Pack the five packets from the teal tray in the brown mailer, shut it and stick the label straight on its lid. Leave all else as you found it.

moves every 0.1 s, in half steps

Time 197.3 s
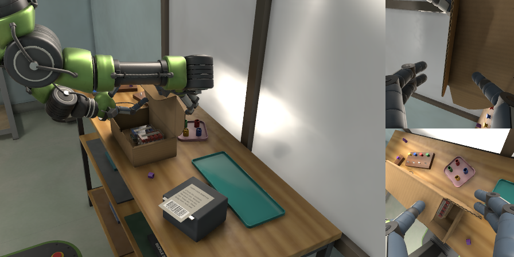C531 R494626492502579562586531458082t500450645i512548647m488548647e428570423 L462629516584472547527596509077t500548646i512453647m488453647e351573513

L455468493458502514500m500497500
L475470502454504514500i500499500
Rt500502500 L488472508451504515500
L495472511451504515500
L498472514450502517500
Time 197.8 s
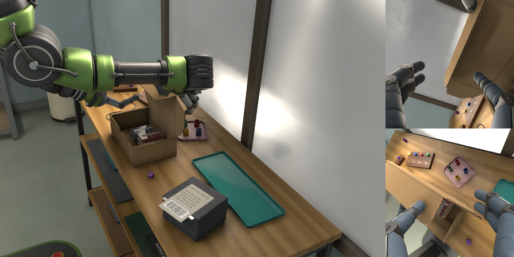C531 R494626492502579562586531458081t500450645i512548647m488548647e428569423 L458624517586497550516596478081t500549646i512452647m488451647e335571519

Rt500503501 L497472516450502517500
L497472516450504517500
L497472516450504517500
L499474517450504517500
L501474518450504517500
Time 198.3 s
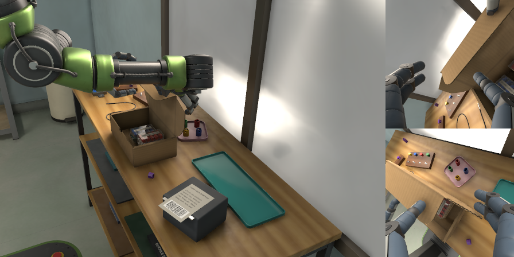C531 R493626492502578562586531458081t500450646i512548647m488548647e428569423 L458620521586524545504584446081t500549646i512451647m488451647e327569516

L502474519450504517500
L506474520450504517500
L510476522450504517500
L513476526450504517500
L514478528452504518500
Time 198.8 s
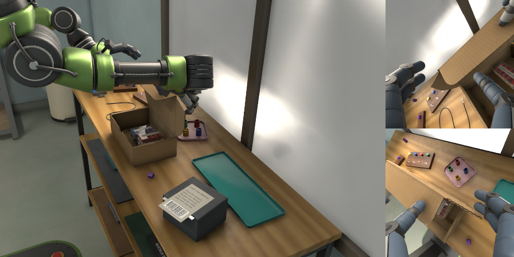C531 R493626492502579562586531458081t500450646i512548647m488548647e428569423 L459616525582548531494562421081t500549646i512451647m488451647e329570509

Rt500503500 L516480532451504520500
L518484532451502520500
L519486535451502520500
L519488535451502520500
L519490535453504520500
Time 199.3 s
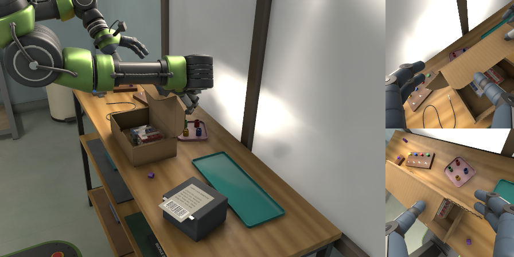C531 R493626492502579562586531458081t500450646i512548647m488548647e428569423 L463614531574566510486531406081t500549646i512451647m488451647e343572508

L517494534453504520500
L516498533453502520500
L512502532452502522500
L510504531452502522500
L511508529452502522500
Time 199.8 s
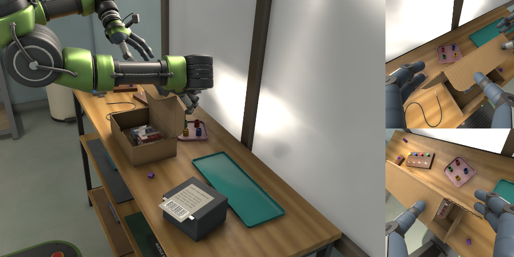C531 R493626492502579562586531458081t500451646i512548647m488548647e428569423 L466614537564576485482496402081t500549646i512451647m488451647e358573516

Rt500502500 L511518529453502520500
L510528526458502520500
L508538521467502514500
L505544513480502511500
L502536505
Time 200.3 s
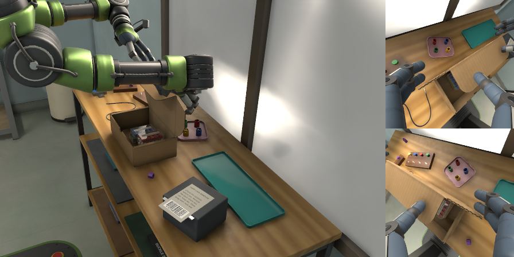C531 R494626492502579562586531458081t500450645i512548647m488548647e427570423 L468621541555576466482471406081t500549646i512451647m488451647e371570526

hold
hold
hold
hold
hold
L499510497500496504500
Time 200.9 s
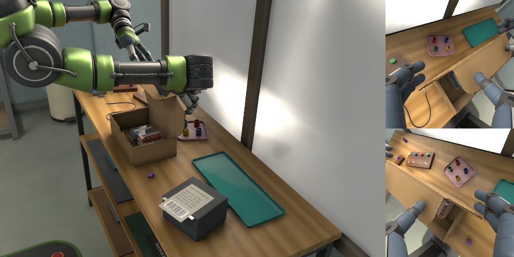C531 R493626492502579562586531458081t500450645i512548647m488548647e427570423 L468623541554577466482470406081t500549646i512451647m488451647e372570527

R499502502498502499500 L499520497502494510500
R496508500493502501500 L496526494502492514500
R492516498490506502500 L494526493503492517500
R488516497489516504500 L492520490501482512500
R484512497494530504500 L486512487499470506500
